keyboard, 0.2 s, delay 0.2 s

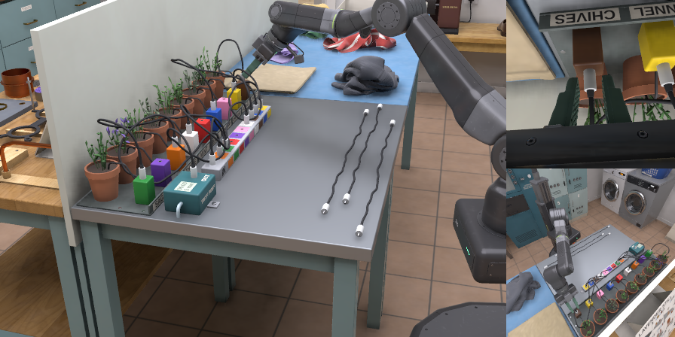R -30 550 1817, -63 75 19, -29 0 -96, 23. Base. Camera 640, -1 43 90, 100 3 0

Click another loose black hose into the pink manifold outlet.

> d26 r19 s13 i3 q4 l6 x3
